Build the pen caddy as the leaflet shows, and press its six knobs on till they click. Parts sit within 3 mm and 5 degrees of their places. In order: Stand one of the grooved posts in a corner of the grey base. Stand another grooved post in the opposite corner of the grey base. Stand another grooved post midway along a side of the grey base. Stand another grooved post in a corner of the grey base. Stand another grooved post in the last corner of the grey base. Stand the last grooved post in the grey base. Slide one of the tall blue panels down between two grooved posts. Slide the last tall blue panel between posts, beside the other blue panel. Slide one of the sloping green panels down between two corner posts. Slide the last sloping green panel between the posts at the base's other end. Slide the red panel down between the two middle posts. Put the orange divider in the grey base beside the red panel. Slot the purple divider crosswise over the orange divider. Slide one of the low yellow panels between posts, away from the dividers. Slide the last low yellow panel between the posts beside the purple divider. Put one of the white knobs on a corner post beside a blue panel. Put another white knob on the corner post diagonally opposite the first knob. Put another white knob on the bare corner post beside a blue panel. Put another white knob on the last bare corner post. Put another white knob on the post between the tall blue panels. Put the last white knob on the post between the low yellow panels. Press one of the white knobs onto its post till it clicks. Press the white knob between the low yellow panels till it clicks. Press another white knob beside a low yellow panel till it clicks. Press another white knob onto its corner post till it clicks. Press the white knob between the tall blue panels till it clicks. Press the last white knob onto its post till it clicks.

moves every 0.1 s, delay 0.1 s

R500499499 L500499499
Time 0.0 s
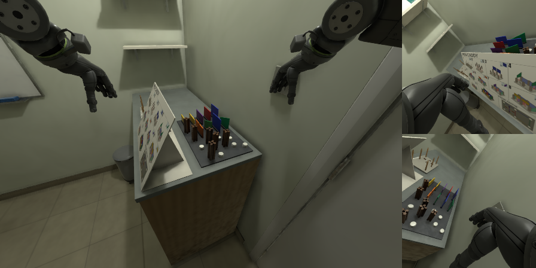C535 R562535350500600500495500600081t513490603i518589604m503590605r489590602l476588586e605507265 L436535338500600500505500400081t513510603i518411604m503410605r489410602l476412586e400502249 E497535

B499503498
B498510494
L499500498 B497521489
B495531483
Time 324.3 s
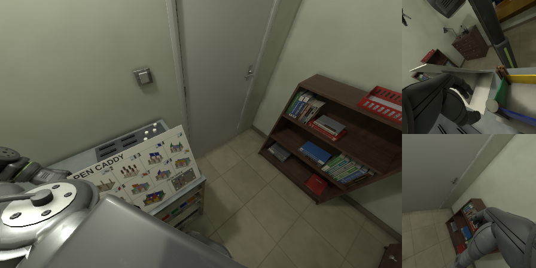C548 R609529314500600500539500592081t513490603i518589604m503590605r489590602l476588586e610502220 L380630295501600498400502505034t512484604i520437605m505437606r492466552l482467547e380539250 E523549

L521512553501475501500l500500501e497517516
L521512553501474501500r500500503l501501502e497522514
L522512553501475501500r500500502e498520518
L522512553501475500500
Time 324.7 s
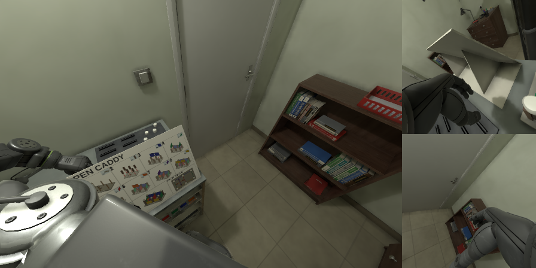C548 R609529314500600500539500592081t513490603i518589604m503590605r489590602l476588586e610502219 L387634311501600498403501478035t512484604i520437605m505437606r492466554l482466549e379544255 E523549

L521512553501475500500
L521512553501475501500
L521512553501474501500
L522512553501474501500
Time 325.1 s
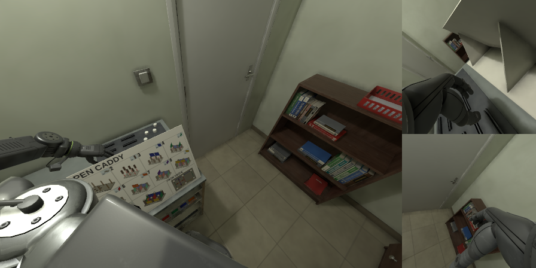C548 R609529314500600500539500592081t513490603i518589604m503590605r489590602l476588586e610502219 L394638329502600498413500451035t512484604i520437605m505437606r492466555l482467550e379549264 E523549

L522512553501475501500
L522512552501475501500
L522512553502475501500
L521512553502475501500
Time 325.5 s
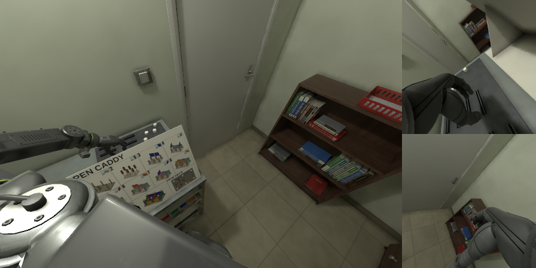C548 R609529314500600500539500592081t513490603i518589604m503590605r489590602l476588586e610502219 L400642347501600498430499429035t512484604i520437605m505437606r492466555l482467550e381552275 E523549

L522512553502475501500
L522512553501475501500
L522512553501475501500
L521513552501475501500
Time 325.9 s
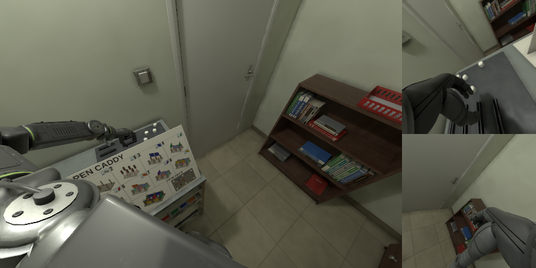C549 R609529314500600500539500592081t513490603i518589604m503590605r489590602l476588586e610502219 L407646364501600498452499412035t512484604i520437605m505437606r492466555l482467550e386556288 E523549

L519516547502477501500
L516519540502481501500
L510522527502487501500
L505523514
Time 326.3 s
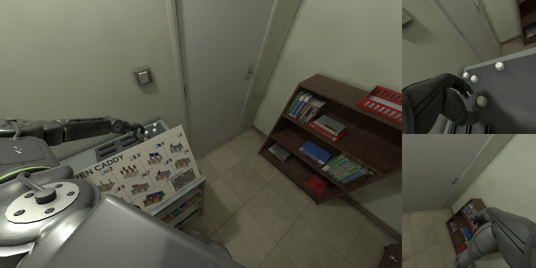C549 R609529314500600500539500592081t513490603i518589604m503590605r489590602l476588586e610502218 L413652380501600499476499403035t512484604i520437605m505437606r492466555l482467550e393564299 E523549

L501517505
hold
hold
hold
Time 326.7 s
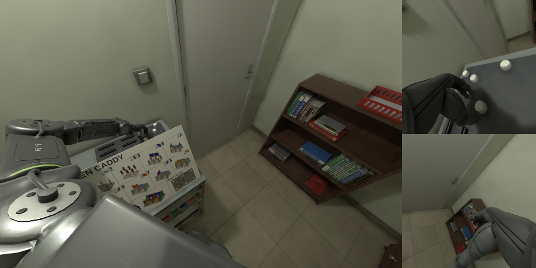C549 R609529314500600500539500592081t513490603i518589604m503590605r489590602l476588586e610502218 L415658384500600500482500402035t512484604i520437605m505437606r492466555l482467550e397568303 E523549

hold
L501503498
L502507497
L502513497
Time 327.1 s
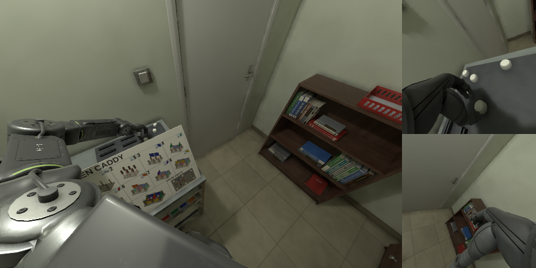C549 R609529314500600500539500592081t513490603i518589604m503590605r489590602l476588586e610502218 L415659384500600500482500402035t512484604i520437605m505437606r492466555l482467550e398568304 E523549

L501516498
L501515498
L501511499
hold
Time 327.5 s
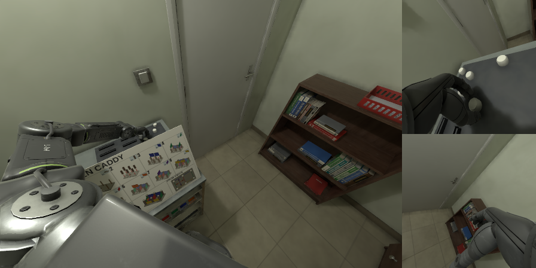C549 R609529314500600500539500592081t513490603i518589604m503590605r489590602l476588586e610502218 L415664383500600500482500402035t512484604i520437605m505437606r492466555l482467550e400571305 E523549

L500502499
hold
hold
hold
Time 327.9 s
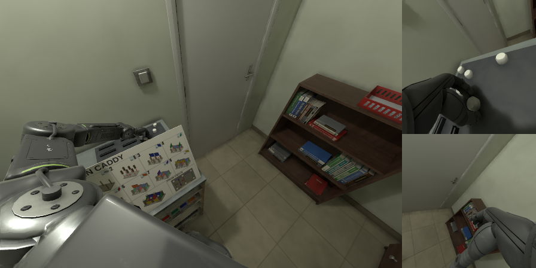C549 R609529314500600500539500592081t513490603i518589604m503590605r489590602l476588586e610502218 L415665383500600500482500402035t512484604i520437605m505437606r492466555l482467550e400572305 E523549

Lt500497500i500503500m500503500
Lt500495500i500505500m500506500
L501500498i500505500
Lt500495500i500505500m500506500
Lt500496500i500505500m500506500
Lt500496500i500505500m500506500
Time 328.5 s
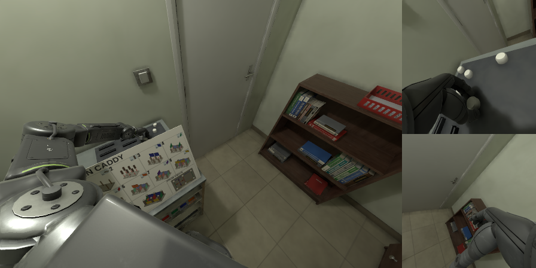C549 R609529314500600500539500592081t513490603i518589604m503590605r489590602l476588586e610502218 L415665383500600500482500402025t512480604i520442605m505443606r492466555l482467550e400572305 E523549

Lt500501500i500505500m500501499
Lt500499500i500501500m500502499
Lt501491498i499503499m500504498
Lt502484496i499505498m500508498r500500498l500500498
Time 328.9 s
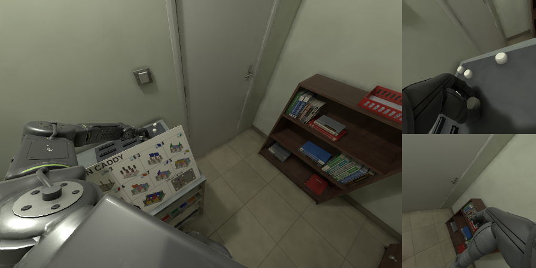C549 R609529314500600500539500592081t513490603i518589604m503590605r489590602l476588586e610502218 L415665383500600500482500402021t512480605i520446606m505446605r492466555l482467550e400572306 E523549

Lm500507498
Lt501486496i499506498r500500497l501500498
Li499507498m500507497l501500498
Lr500500498
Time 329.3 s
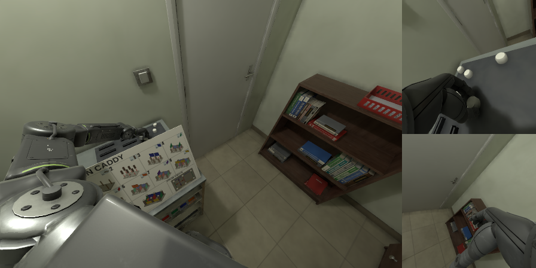C549 R609529314500600500539500592081t513490603i518589604m503590605r489590602l476588586e610502218 L415665383500600500482500402018t513477604i520446605m505447606r492466553l482467548e400572305 E523549

Lr500500498l500500498
Lt500486496m499508497r500500498l500500498
L500497499r500500498
L500489498t500485496r500500498l500500498
L498479496500501500500t501485496i499508498r500499498
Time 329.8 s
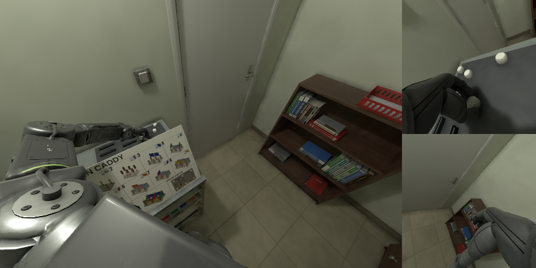C549 R609529314500600500539500592081t513490603i518589604m503590605r489590602l476588586e610502218 L415665383500600500482500402018t513477604i520446605m505447605r492467550l482467545e400572305 E523549

L493470487500503500500l500499499
L484466475500505500500t501484496l500499499
L474470460500508500500t501483495m500509497r499499499
L466476449500510500500t501482494i498509497m500509496l500499499
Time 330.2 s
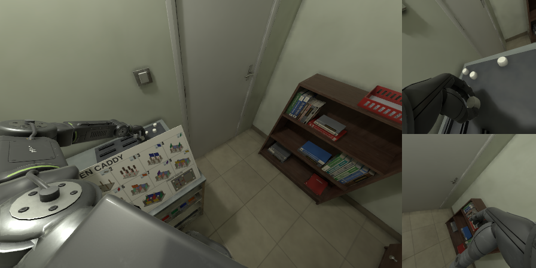C549 R609529314500600500539500592081t513490603i518589604m503590605r489590602l476588586e610502218 L411656379499600500479500402018t513477605i520446605m505447605r492466548l482466544e395566301 E523549

L462481442500511500500
L459483439500512500500r500499499
L458483439500512500500
L458483439500513500500
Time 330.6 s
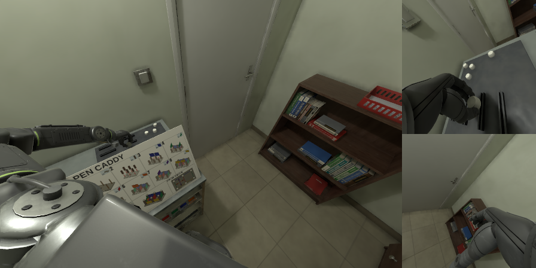C548 R609529314500600500539500592081t513490603i518589604m503590605r489590602l476588586e610502219 L399650361499600500467500406017t512477604i520446605m505448605r491465547l482465543e386557288 E523549

L458483439500513499500e482493441
Re500502501 L459484438500513499500e486500437
Re501502501 L459485437500512499500e490507435
L459486437499512499500
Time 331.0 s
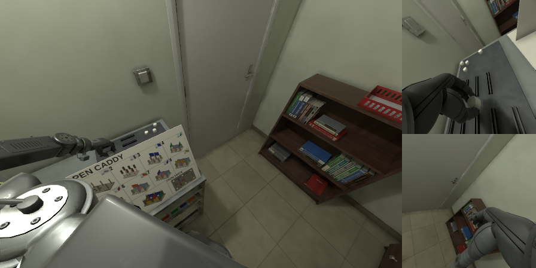C549 R609528314500600500539500592081t513490603i518589604m503590605r489590602l476588586e610502219 L385644342499600501454500411017t512477604i520446605m505448605r492464547l482465543e380551269 E523549

L459486437499512499500
L459486438499513499500
L458485439500513499500
L458485438500513500500e505509461
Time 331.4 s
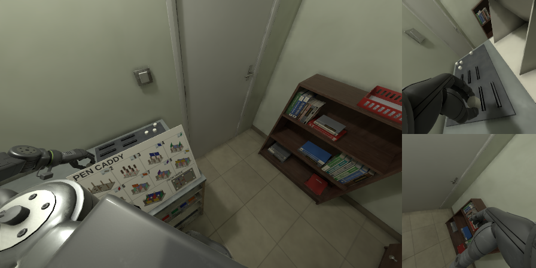C548 R609529314500600500539500592081t513490603i518589604m503590605r489590602l476588586e610502220 L372640323500600500442500419017t512477604i520446605m505448605r492464547l482465543e379554251 E523549

L457484438499513500500e506510466
L458485437499512500500e506508472
L459485439499512500500e504504482
L461485443500511500500e502500490
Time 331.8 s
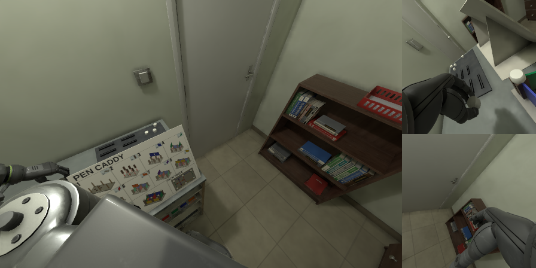C548 R609529314500600500539500592081t513490603i518589604m503590605r489590602l476588586e610502220 L358635303500600500431500428017t512476604i520446605m505448605r492464547l482465543e381557239 E523549

L468488453500510500500e501497497
L476491465499507500500
L486494479
L493496489499502500500
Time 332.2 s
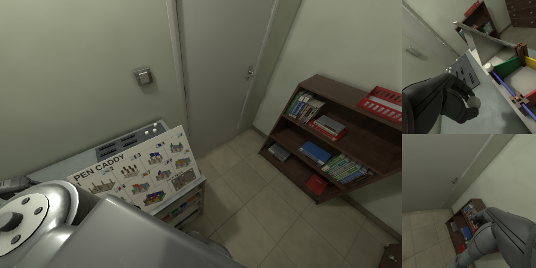C548 R609529314500600500539500592081t513490603i518589604m503590605r489590602l476588586e610502220 L348632289500600500424500435017t512476604i520446605m505448605r492464547l482465543e382557236 E523549

L498498496
hold
hold
B500500501
B500496510
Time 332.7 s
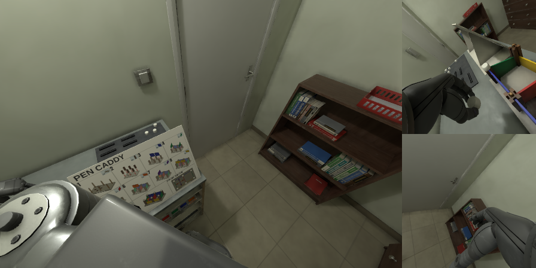C548 R609529314500600500539500592081t513490603i518589604m503590605r489590602l476588586e610502219 L347631287500600500423500436017t512476604i520446605m505448605r492464547l482465543e381557237 E523549

B499490526
B498484543
B497479556
B497476563
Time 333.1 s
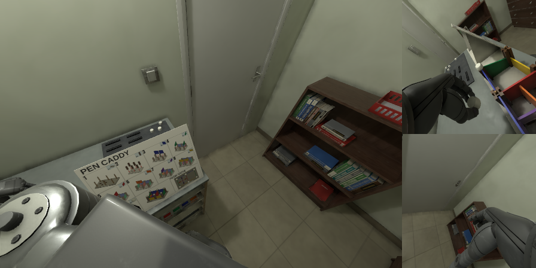C549 R610529314500600500539500592081t513490603i518589604m503590605r489590602l476588586e612502218 L347632287500600499423500436017t512476604i520446605m505448605r492464547l482465543e382557236 E523549

B498475565
B498478559
B498482548
Lt503483495i499510497m500507497r500499500 B499488532
